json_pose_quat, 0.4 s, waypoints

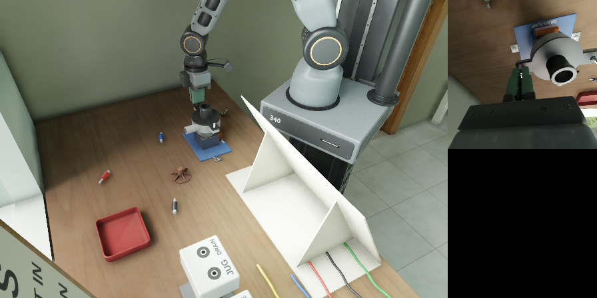R 242 -297 141, 0 -1 -100, 42 91 0, 4. Base. Camera 904 331 722, -59 -47 -66, -62 78 1
{"arm": {"position": [0.242, -0.297, 0.141], "rotation": [0.002, 0.214, 0.977, -0.003], "gripper": 0.004}, "base": [0.000, 0.000, 0.000]}

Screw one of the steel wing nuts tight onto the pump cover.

{"arm": {"rotation": [0.003, 0.214, 0.977, -0.003], "gripper": 0.040}}
